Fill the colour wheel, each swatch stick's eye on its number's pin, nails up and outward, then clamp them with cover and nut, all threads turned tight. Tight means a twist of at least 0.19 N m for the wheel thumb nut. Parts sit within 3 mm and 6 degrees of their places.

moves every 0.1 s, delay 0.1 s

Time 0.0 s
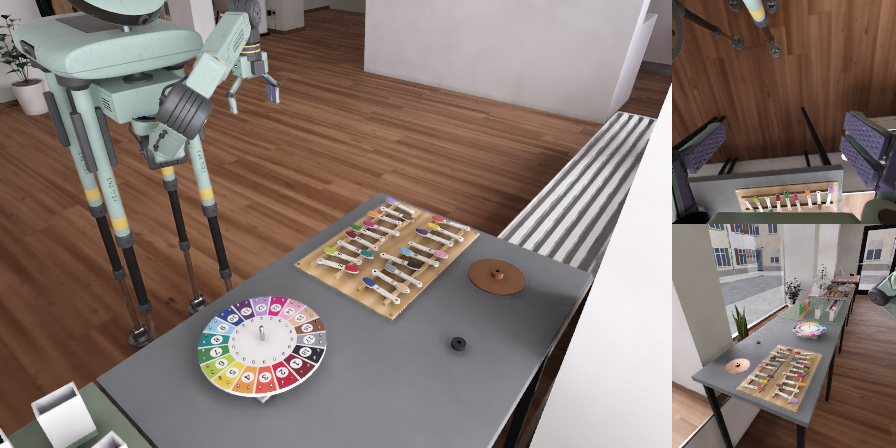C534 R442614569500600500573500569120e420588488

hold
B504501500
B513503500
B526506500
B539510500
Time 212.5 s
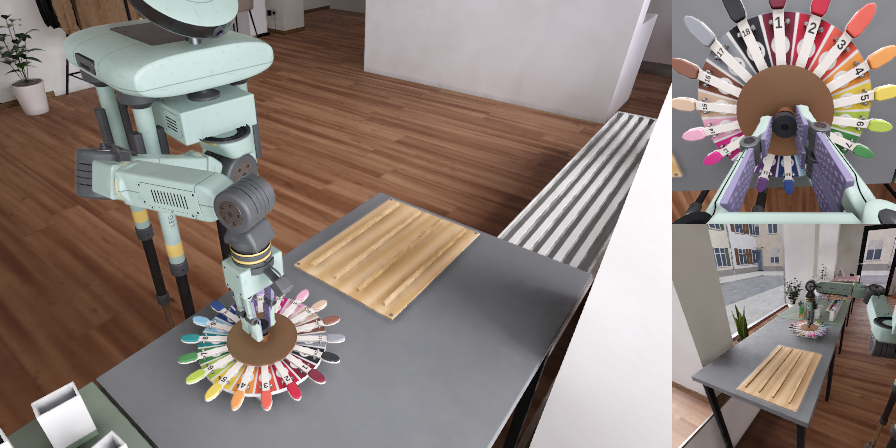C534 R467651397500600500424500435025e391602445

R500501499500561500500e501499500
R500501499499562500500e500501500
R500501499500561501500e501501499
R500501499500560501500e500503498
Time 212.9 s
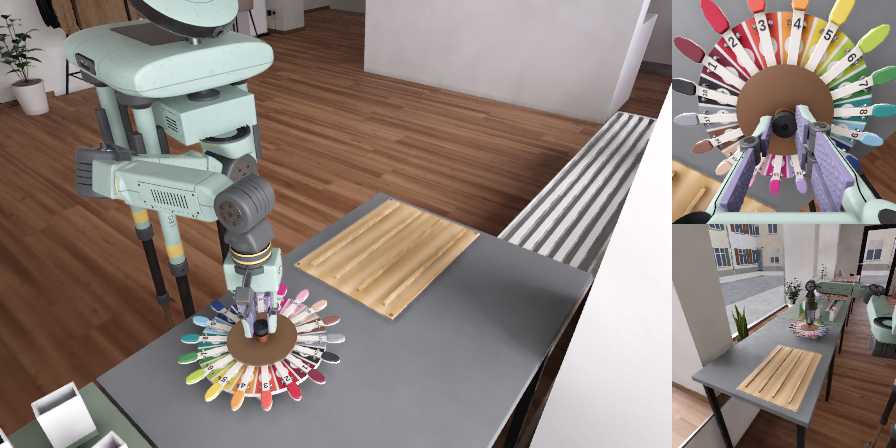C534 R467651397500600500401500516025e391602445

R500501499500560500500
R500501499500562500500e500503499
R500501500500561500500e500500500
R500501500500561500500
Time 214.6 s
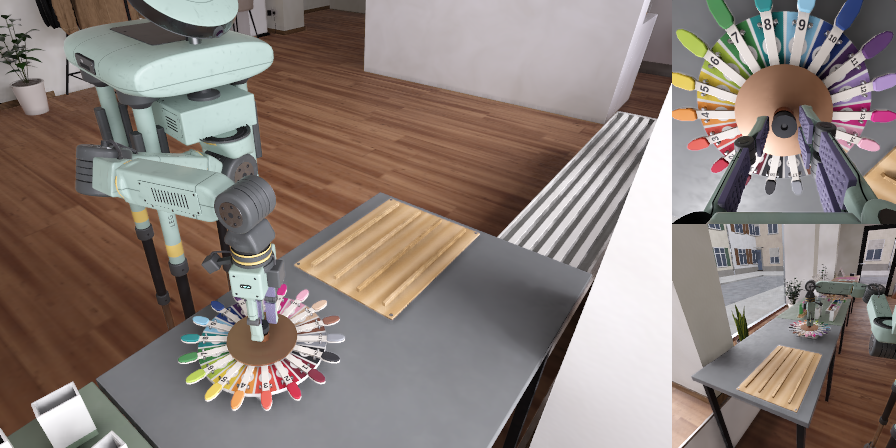C534 R467651397500600500512500599034e391601445

R500500500500441500500
R500500500500440500500
R500500500500439500500
R500500500500439500500
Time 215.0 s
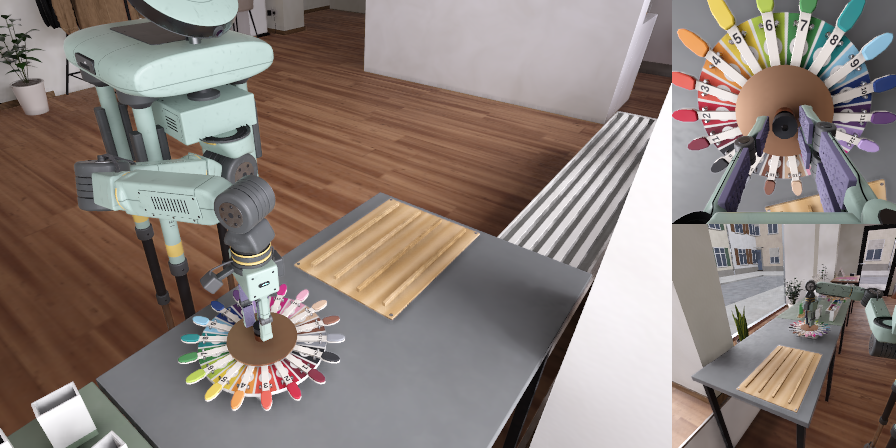C534 R467651397500600500440500580034e391607442

R500501500500440500500e501505498
R501500500500439500500e500501500
R500500500500439500500
R500500500500440500500e500499500
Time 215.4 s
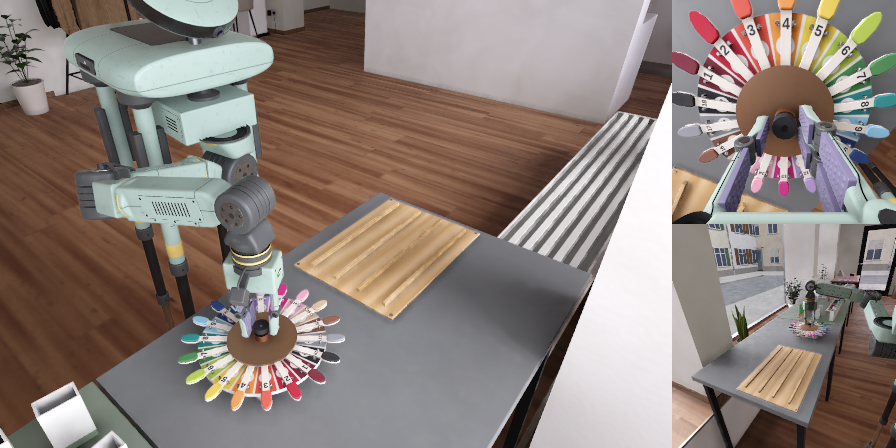C534 R467651397500600500400500506034e391610441

R500500500500439500500
R499499501500438500500e500502499
R500500501500438500500e499498501
R500501500500439500500
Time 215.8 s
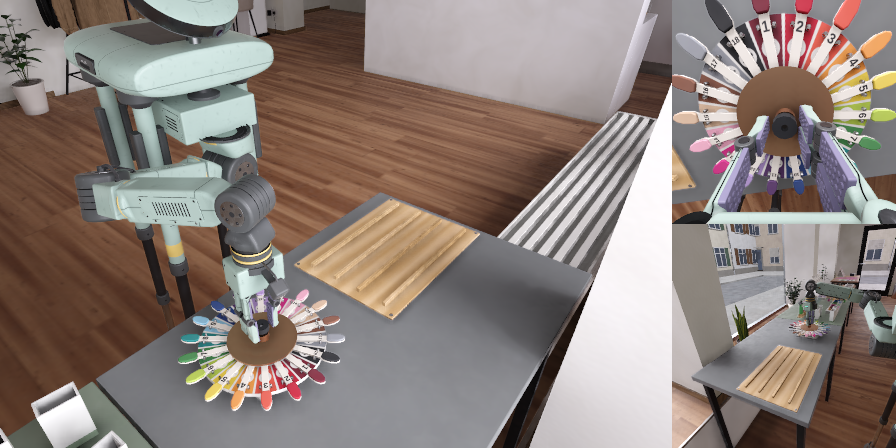C534 R467651397500600500430500429034e391612440

R500500500500440500500e501502499
R500500500500440500500e500498501
R499500500500439500500
R499500500500440500500e500500500
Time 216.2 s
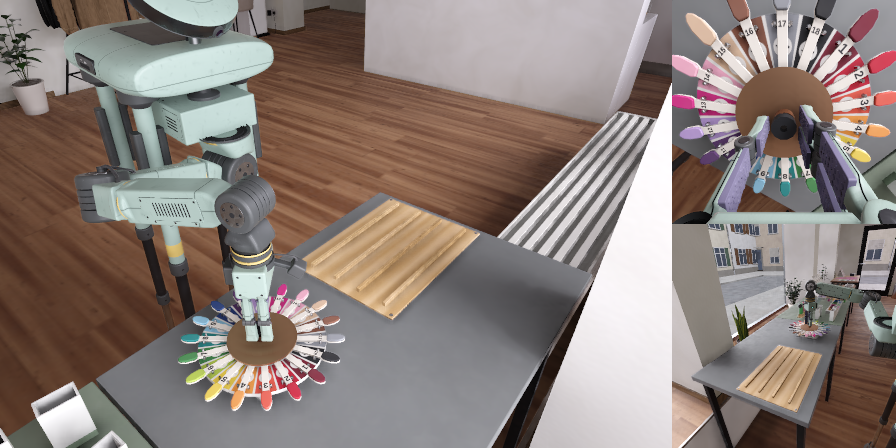C534 R467651397500600500520500402034e391611441

R500501500500440500500e500496501
R500500500500439500500
R500499500500439500500e501501499
R500500499500438500500e500498501
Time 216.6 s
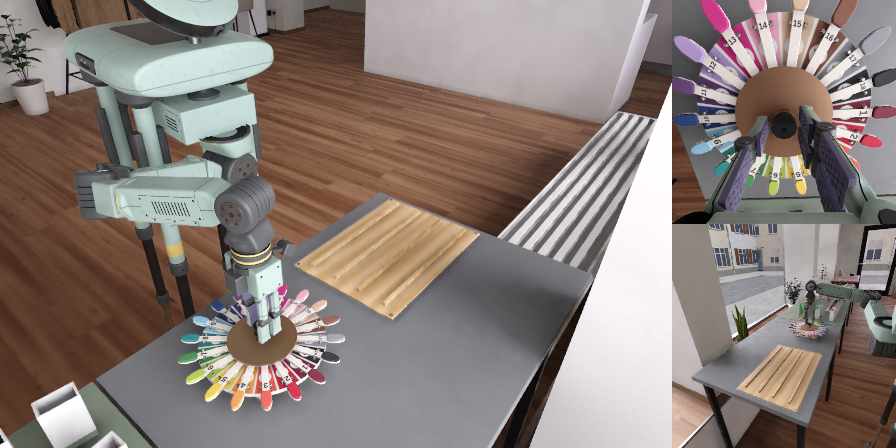C534 R467651397500600500581500441034e391611441

R500500500500439500500
R500500500500440500500e500500500
R500501500500440500500e500497501
R500500500500444500500
